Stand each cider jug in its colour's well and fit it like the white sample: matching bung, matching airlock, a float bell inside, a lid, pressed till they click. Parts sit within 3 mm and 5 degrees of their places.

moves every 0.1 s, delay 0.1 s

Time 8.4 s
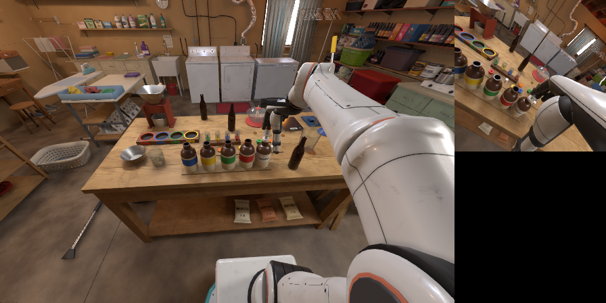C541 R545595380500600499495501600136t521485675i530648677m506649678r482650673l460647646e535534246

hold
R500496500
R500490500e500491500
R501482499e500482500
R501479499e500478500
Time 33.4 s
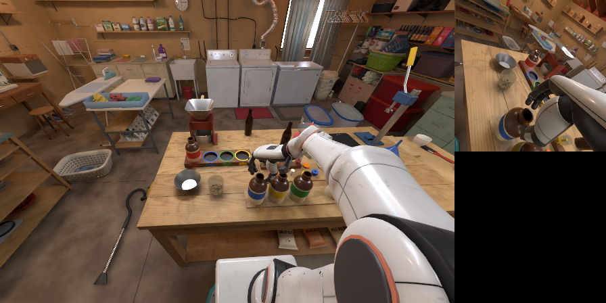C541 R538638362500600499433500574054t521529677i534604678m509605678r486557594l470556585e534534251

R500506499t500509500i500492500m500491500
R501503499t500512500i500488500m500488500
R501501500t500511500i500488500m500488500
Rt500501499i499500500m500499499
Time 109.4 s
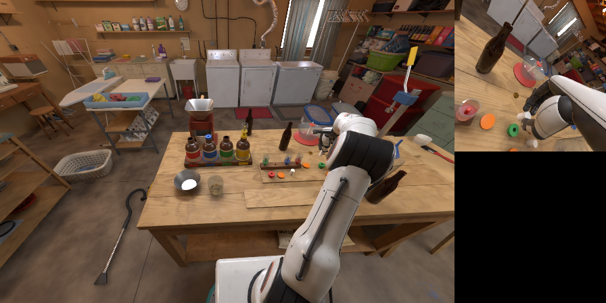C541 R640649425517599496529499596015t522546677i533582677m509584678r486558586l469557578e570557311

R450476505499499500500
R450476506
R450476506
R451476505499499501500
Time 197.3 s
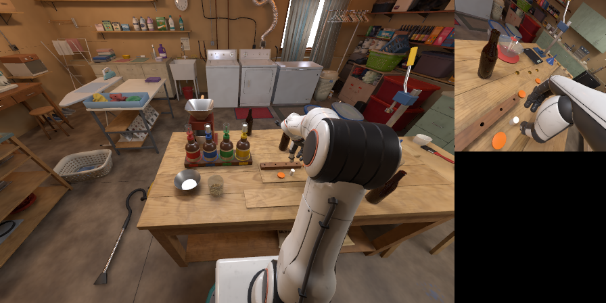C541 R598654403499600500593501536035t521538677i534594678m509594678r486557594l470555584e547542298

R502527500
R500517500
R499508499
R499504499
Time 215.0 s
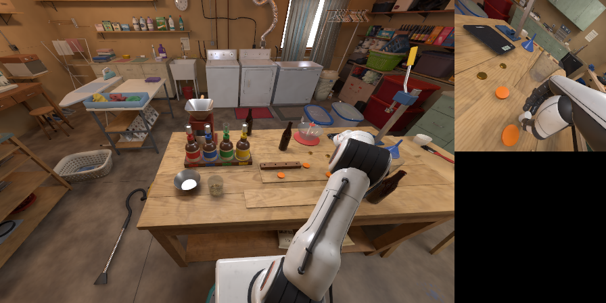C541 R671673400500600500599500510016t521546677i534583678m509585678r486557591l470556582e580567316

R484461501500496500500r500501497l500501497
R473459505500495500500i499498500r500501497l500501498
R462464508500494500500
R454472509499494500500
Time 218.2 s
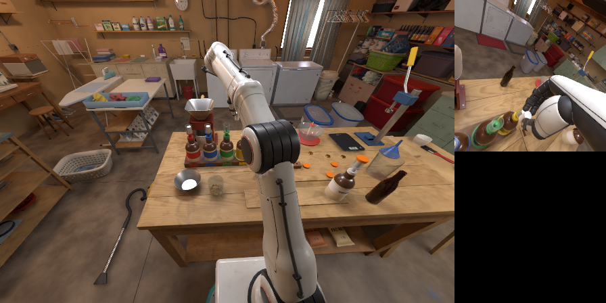C541 R507592436501600500571499570015t521547677i534583678m509584678r486558587l470557578e519553313

R472511506500496501500
R484521504500497501500
R494521502
R499515500501499501500
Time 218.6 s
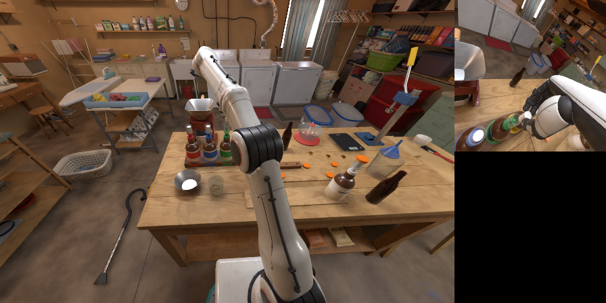C541 R498599438500600499568500573015t521547677i534583678m509584678r486558587l470557578e516556316

R501508498
R502503498
hold
hold
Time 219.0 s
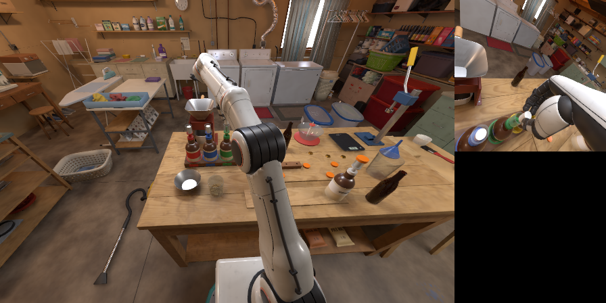C541 R498602438500600500568500574015t521547677i534583678m509584678r486558587l470557578e517554314

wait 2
R501499499
R502500500500500501500
R503501503500500504500
R503502504501500504500
R503503502501500502500
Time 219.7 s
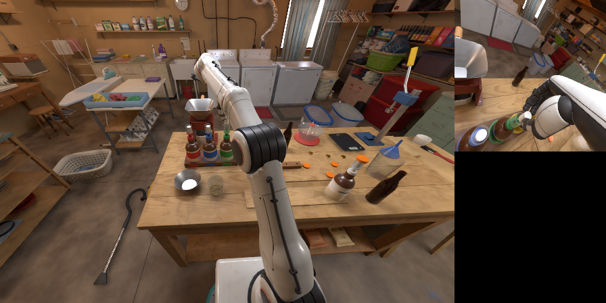C541 R498603440497600500568502573015t521547677i534583678m509584678r486558587l470557578e518555315

R502506499
R501509498
R501512499
R501514499
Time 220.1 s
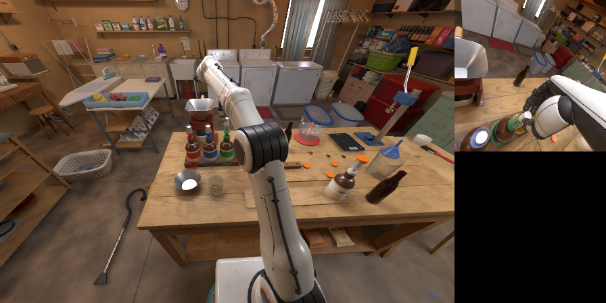C541 R498606440496600501568502574015t521547677i534583678m509584678r486558587l470557578e518554314

R502512499
R502507499
Rt500502500i500499500m500499500
R501500499t501500500i500499500m500499500
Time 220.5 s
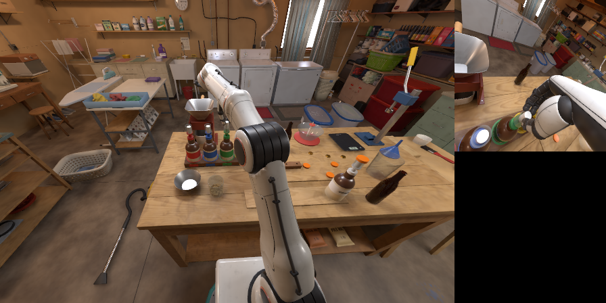C541 R498611440496600501568502574015t521547677i534583678m509584678r486558587l470557578e518553314

Rt500499500i500501500m500501500
Rt500498500i500502500m500502500
Rt500498500i500503500m500503500
Rt500497500i500503500m500503500
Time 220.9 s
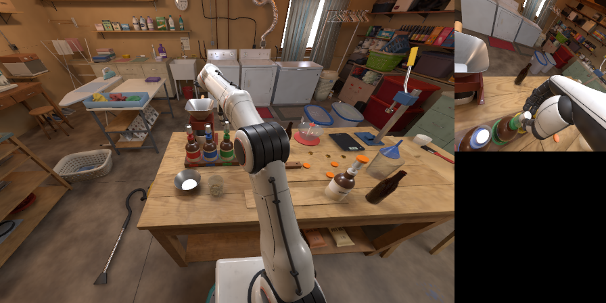C541 R498611440496600501568502574019t521545677i534584679m509586678r486558587l470557578e518553314

Rt500496500i500507500m500505500r500500503l500500502
Rt500498500l500498503
Rr500499504l501498504
Rr499500503l501499503
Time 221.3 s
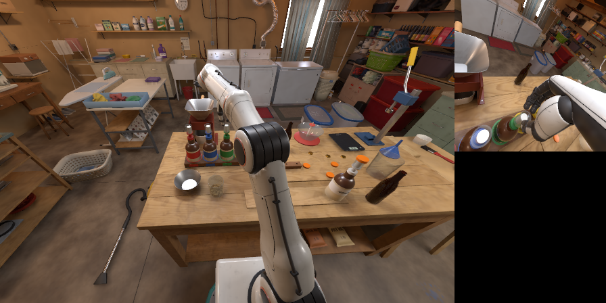C541 R498611440496600501568502574028t521541677i534591678m509591678r486558590l469556581e518553314

Rr499500503
Rr500500502l500501502
R501496498t500497500i500503500m500503500
R501492498r500500501l500500501
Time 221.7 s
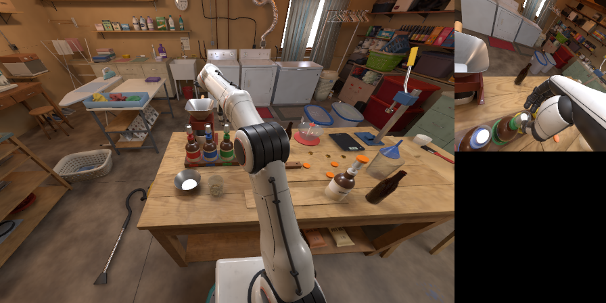C541 R498611440496600501568502574029t521541677i534592679m509591678r486557593l470555584e518553314

R501491499
hold
hold
hold
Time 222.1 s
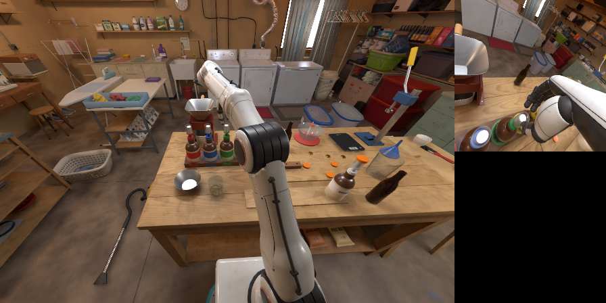C541 R498609440496600501568502574035t521538677i534595679m509594678r486557594l469555585e518554314

hold
hold
hold
R503499498
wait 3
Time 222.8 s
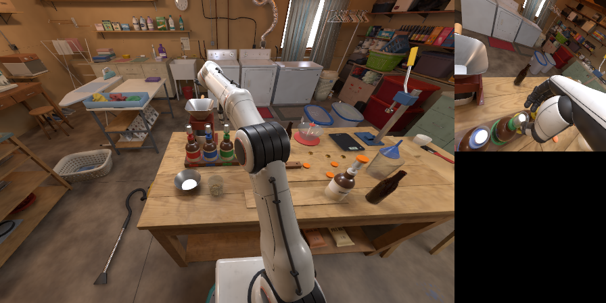C541 R499609440496600501568502574035t521538677i534595679m509594678r486557594l469555585e518553314

R501494499t500497500i500503500m500503500
R502489499t500494500i500506500m500507500
R502491499
hold
hold
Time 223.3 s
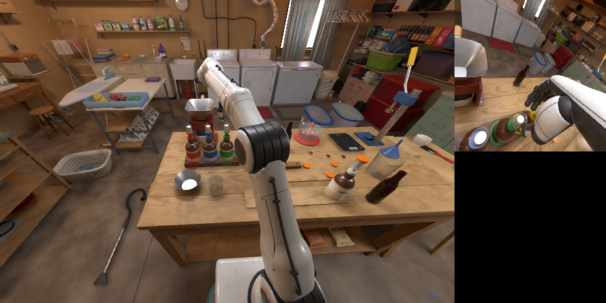C541 R499606440496600501568502574046t521533677i534600679m509601678r486557594l469555585e518554314

hold
R501498498
Rt500495501i499507501m499494497
Rt500480502i496523502m498476481
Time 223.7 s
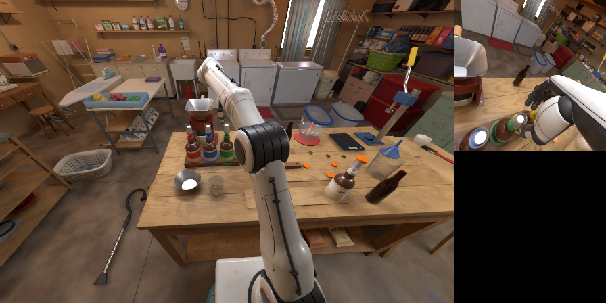C541 R499606440496600501568502574048t521531677i534602679m509600677r486557594l469555585e518554314

Rt500464501i493532501m498463454
Rt500461497i490535497m500470442
Rt501473496i492523496m501487457
R501499499i496512497m501500478
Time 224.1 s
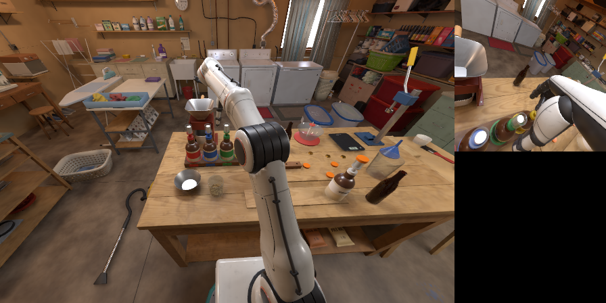C541 R499606440496600501568502574088t521492677i524641679m508561621r486557594l469555585e518554314

Ri498504499m501501490
hold
hold
R502494499500496500500t500510501i500496501
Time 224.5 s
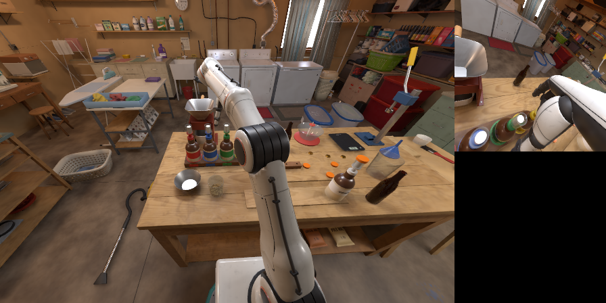C541 R499606440496600501568502574099t522484675i521648676m509562606r486557594l469555585e518554314

R503489498500491499500t500516501i500490502
R507486497500488498500t500515501i500485502
R509487496500486498500t500511500i500486501
R513489495500484498500t499506500i500490500
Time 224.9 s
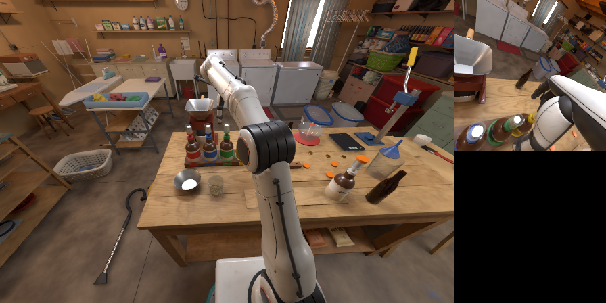C541 R501602439498600500554501584073t522502677i521632678m509562606r486557594l469555585e521550311

R516491494500483498500t500506500i500498500m500500498r500500499l501500499
R518493493501482498500t500501500i500500499m500500499r500500501l501500500
R518495493501482498500i500499500r500500501
R519497493501482498500m500500501
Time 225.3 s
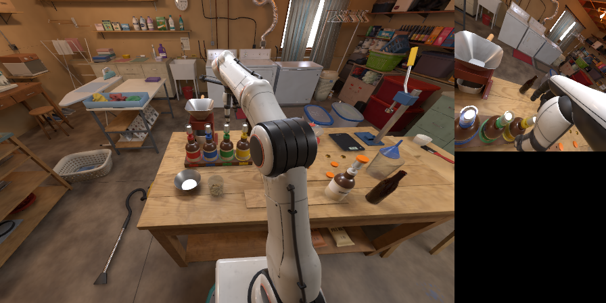C541 R508599437503600499530500595067t522506677i521628678m509562605r486557594l470555585e527545304

R519498493501482498500
R519498492502481498500
R519498492502481498500
R519499492502482499500
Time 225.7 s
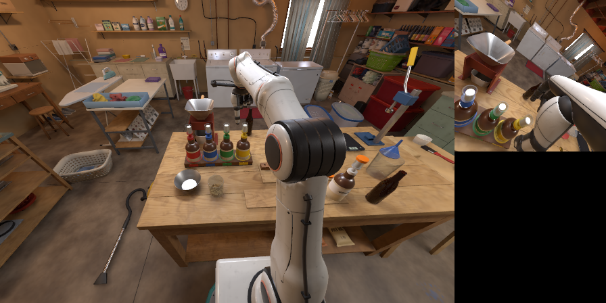C541 R516599434506600502501498600067t522506677i521627678m509562605r486557594l470555585e532541297

R520499493502482499500
R520499492502482498500
R519500492502481498500
R518501493501482499500
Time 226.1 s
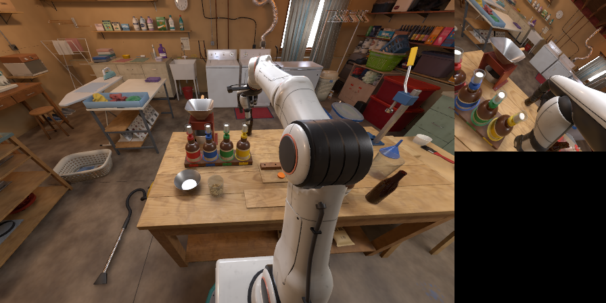C541 R524599432508599507473495596067t522506677i521627678m509562605r486557594l470555585e536539293

R519503493501482499500
R518504493502482499500
R516506492502483499500
R513509494501486500500
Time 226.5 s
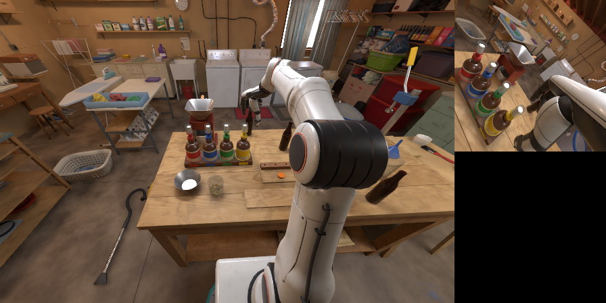C541 R531601430508599512448494585067t522506677i521627678m509562605r486557594l470555585e540539292

R510513496501489500500
R507514497501494500500
R503512497500498500500
R501508498
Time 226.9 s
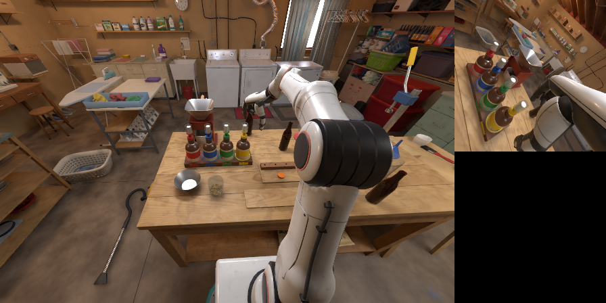C541 R534607429507599514439493579067t522506677i521627678m509562605r486557594l470555585e541539293

R501504499
hold
hold
hold
hold
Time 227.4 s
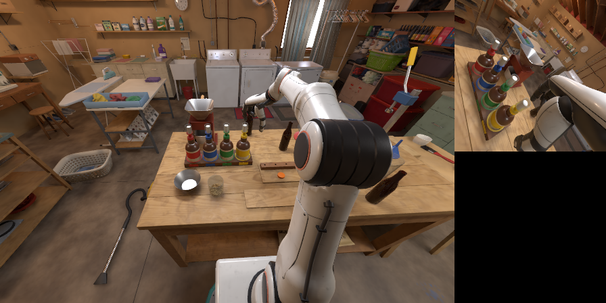C541 R534608429507599514440493579067t522506677i521627678m509562605r486557594l470555585e541539293

hold
R499500499
hold
hold
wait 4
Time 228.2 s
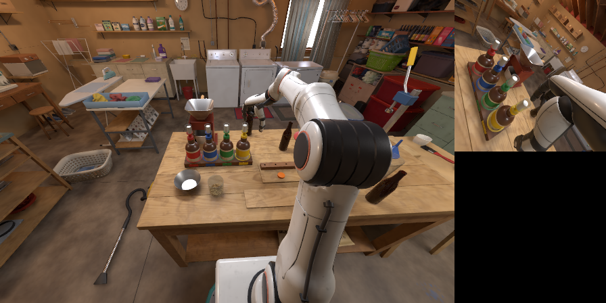C541 R534608429507599514440493579067t522506677i521627678m509562605r486557594l470555585e541539293

R501507495
R502514492
R502514493
R500509497
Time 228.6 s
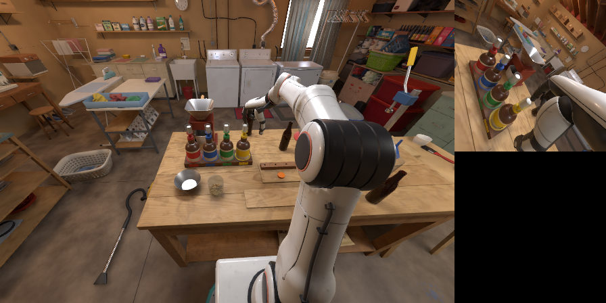C541 R534613427507599514440493579067t522506677i521627678m509562605r486557594l470555585e541539292

R500506499
R500504499
R501501500
R502500500
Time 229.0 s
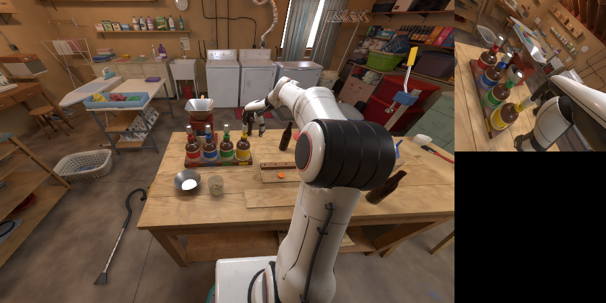C541 R534615427507599514440493579067t522506677i521628678m509562605r486557594l470555585e541539293

R502500501
R502500501
R502500501
R502500501
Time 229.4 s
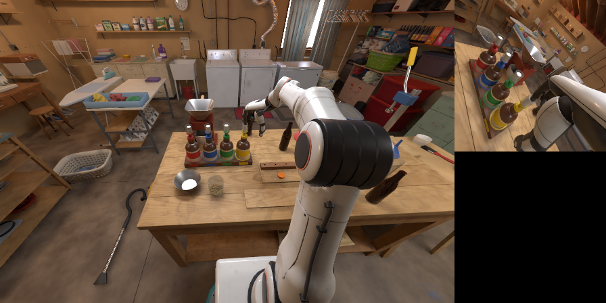C541 R535615428507599514440493579067t522506677i521628678m509562605r486557594l470555585e542539293

R501498500
R500494499i500499499
R498485499
R495478500
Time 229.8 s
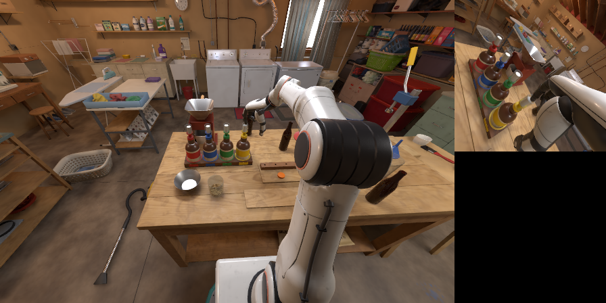C541 R535612428507599514440493579067t522506677i521627677m509562605r486557594l470555585e542539293

R496483499i500501501
R499494499
hold
hold
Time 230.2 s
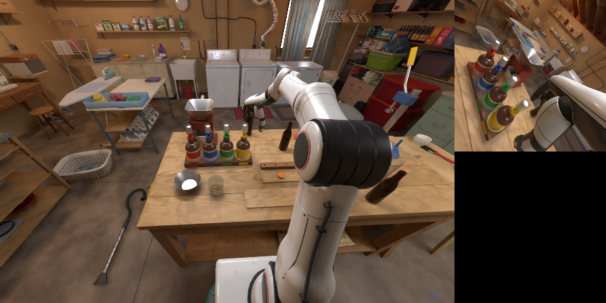C541 R534608429507599514440493579068t522506677i521628678m509562605r486557594l470555585e541539293

R503499502500492501500
R506500505501484502500
R508501507502482502500
R507500507502482502500
